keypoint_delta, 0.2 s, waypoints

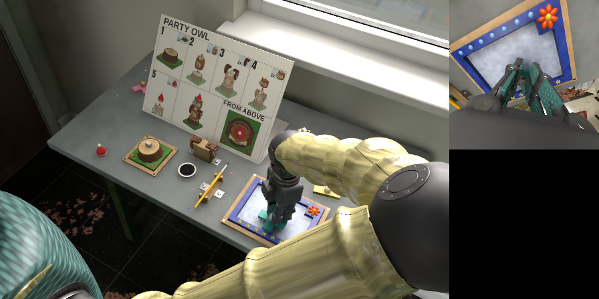R 134 884 549, 1 100 -1, 32 -1 -95, 16. Base. Camera 1709, 0 76 65, 100 0 0

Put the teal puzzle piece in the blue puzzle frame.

R500508498505500485495500515 B500500500
